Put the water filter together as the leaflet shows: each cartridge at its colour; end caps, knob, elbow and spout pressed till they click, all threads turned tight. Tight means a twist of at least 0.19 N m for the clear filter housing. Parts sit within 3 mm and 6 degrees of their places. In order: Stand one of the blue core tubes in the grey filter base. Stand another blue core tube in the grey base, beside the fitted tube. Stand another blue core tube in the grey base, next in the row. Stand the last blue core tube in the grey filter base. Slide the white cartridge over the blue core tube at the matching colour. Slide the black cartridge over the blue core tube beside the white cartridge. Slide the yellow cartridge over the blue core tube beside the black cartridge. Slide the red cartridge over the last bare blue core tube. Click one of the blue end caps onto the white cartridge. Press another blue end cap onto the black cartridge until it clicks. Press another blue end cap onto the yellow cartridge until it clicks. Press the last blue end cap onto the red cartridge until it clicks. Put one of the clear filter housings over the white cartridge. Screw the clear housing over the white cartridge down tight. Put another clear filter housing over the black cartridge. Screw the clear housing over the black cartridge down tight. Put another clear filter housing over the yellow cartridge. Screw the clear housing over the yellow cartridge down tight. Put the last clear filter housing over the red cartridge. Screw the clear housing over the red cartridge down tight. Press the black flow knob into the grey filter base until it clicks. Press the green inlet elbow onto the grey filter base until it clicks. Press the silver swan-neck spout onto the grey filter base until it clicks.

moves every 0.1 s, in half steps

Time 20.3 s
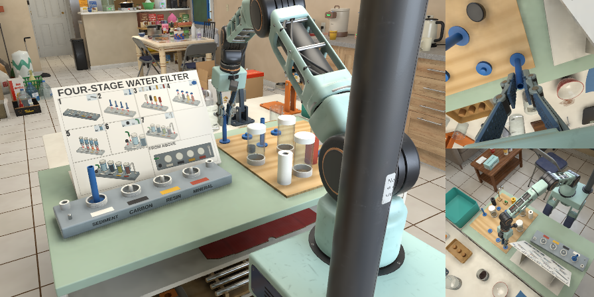C523 R500598539489597523408499460014e526509440

hold
hold
hold
R500474500
R500446500
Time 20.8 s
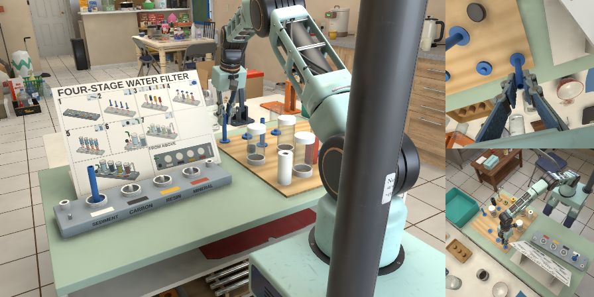C523 R500596539489597523408499460013e526508439

R500418498
R500402498
R500394490500498500500
R499394482500496500500
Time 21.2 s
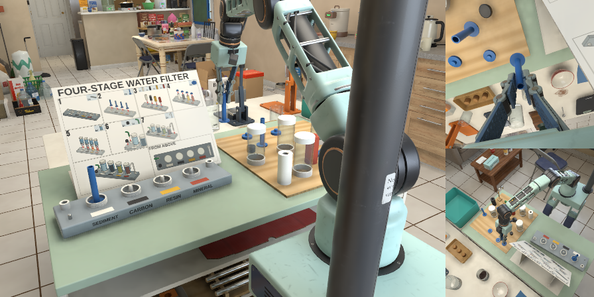C523 R500579539489597523408499460013e527504436

R497400465500494500500
R496410449498492500500
R495422430498490500500
R493438416500488500500
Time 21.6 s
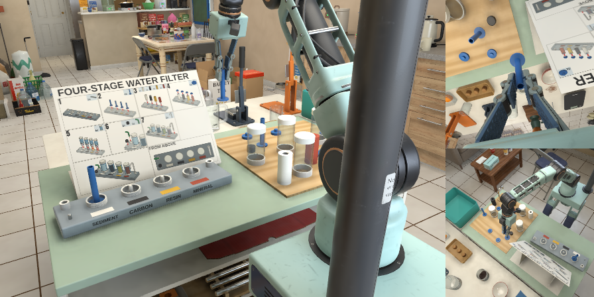C523 R499556528488597523411499455014e530493427

R491456403500486500500
R487474401498484498500
R479488398496482497500
R475500397496482499500
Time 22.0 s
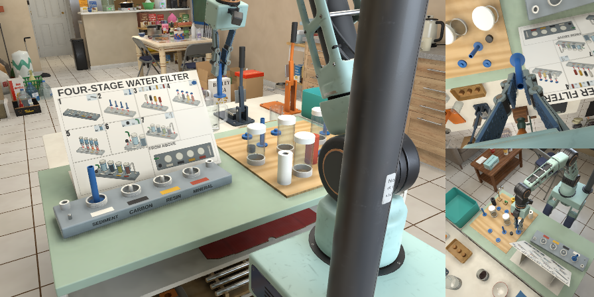C523 R496549506486597522417500445013e534480407

R469510398498482500500
R463518401498482500500
R453524408498482500500
R447530413498482500500
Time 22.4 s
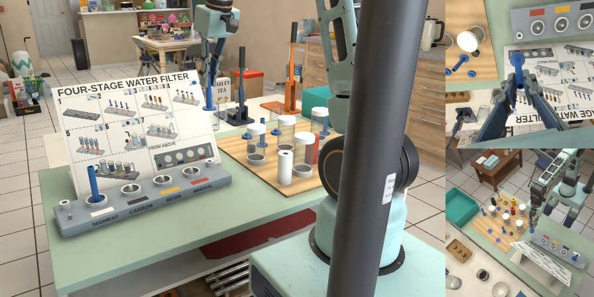C523 R488553485483597520425500434013e538474392

R440534418498482500500
R435538425498484500500
R428542430498482500500
R427542436498482500500
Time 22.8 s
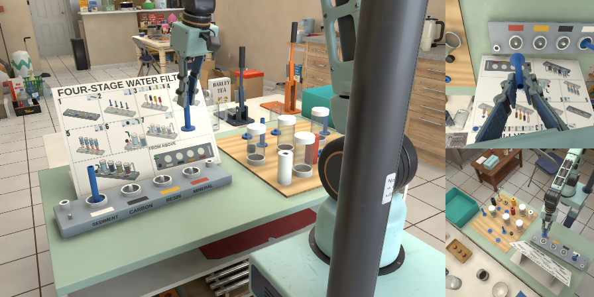C523 R474561467481597516435500424013e538473387

R424544444500484502500
R421546445500486502500
R421548449500486500500
R420550453500486500500
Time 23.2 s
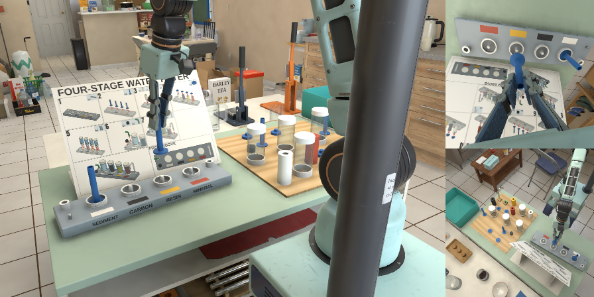C523 R457571455479597514444500417013e532474389

R423548460500486502500
R435544464500488502500
R450538472500490502500
R464530482500494502500
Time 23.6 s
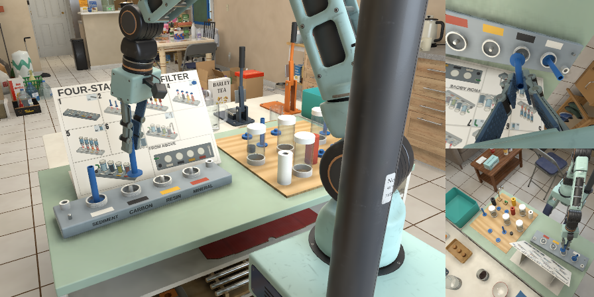C523 R442581447478597512452500412013e524477393

R485516492
R496504497
hold
hold
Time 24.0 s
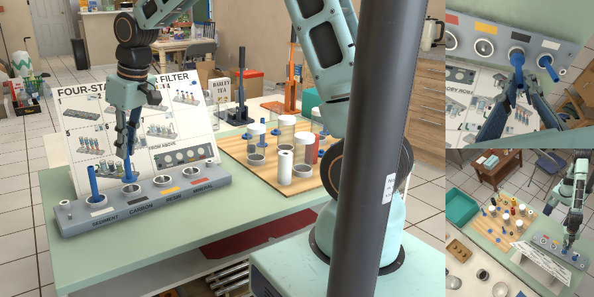C523 R440583446477597512452499412013e522478394

R500514502
R500526500500498500500
R500526500
R500518500
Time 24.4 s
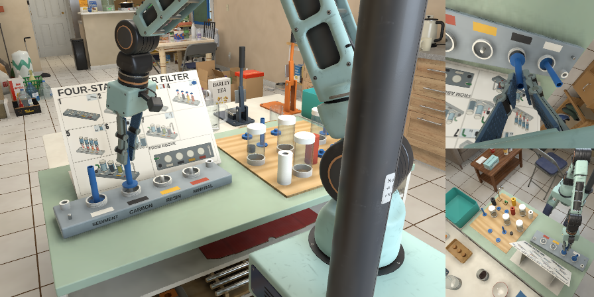C523 R440587446477597511453499412013e521479395

R502520500
R500522500
R500520500
R500516500
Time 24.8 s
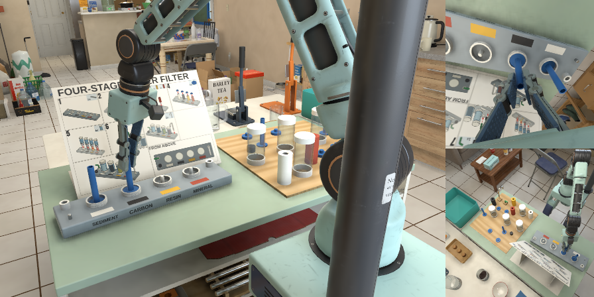C523 R440591446477597511453499412013e520480396

hold
hold
R500502500500500498520
hold
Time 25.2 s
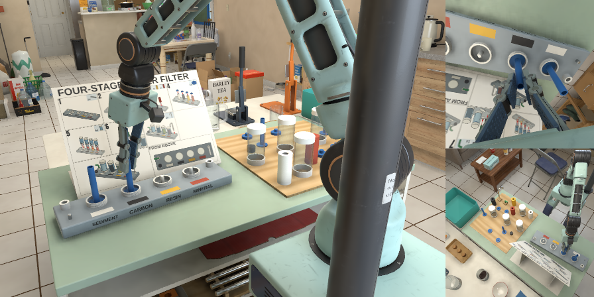C523 R440593446477597511453500412016e519480397

hold
hold
R500500500
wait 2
R500476500
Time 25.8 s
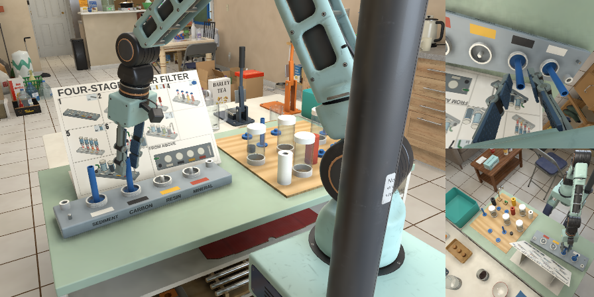C523 R440593446478597512453500412034e519480397

R503452505
R525442522500506502500
R548448542500514500500
R564462558500518500500
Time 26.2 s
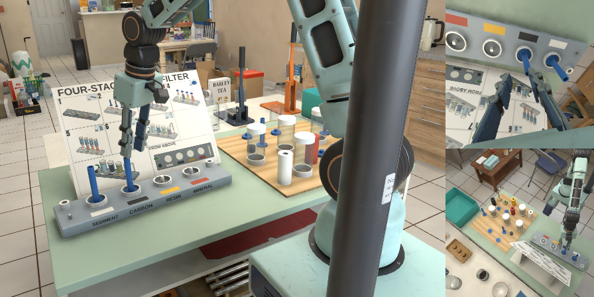C523 R446582451478597513449500414034e525477394

R571476566500520500500
R576488570500520500500
R578490571500520500503
R576494568500520498500
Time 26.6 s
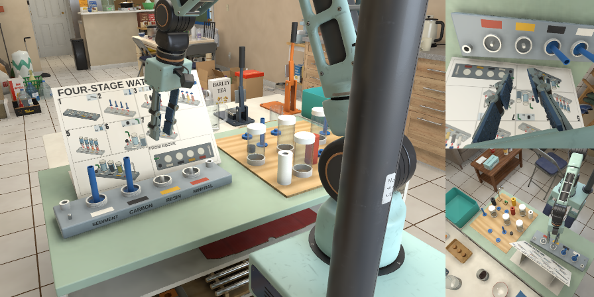C523 R462578466480597516436499423034e530476395

R574496568500520498504
R574498568500520500500
R578498573500522500500
R578500571500520498500
